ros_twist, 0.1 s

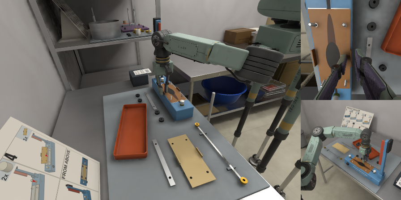R 692 5 898, 0 0 -100, 96 27 0, 18. Base. Camera 749 674 1281, 2 -84 -55, -100 2 -6

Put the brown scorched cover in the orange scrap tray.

twist: {linear: {x: 0.000, y: 0.000, z: 0.000}, angular: {x: 0.00, y: 0.00, z: 0.00}}
gripper: {position: 0.000}
cmd_vel: {linear: {x: 0.000, y: 0.000}, angular: {z: 0.00}}
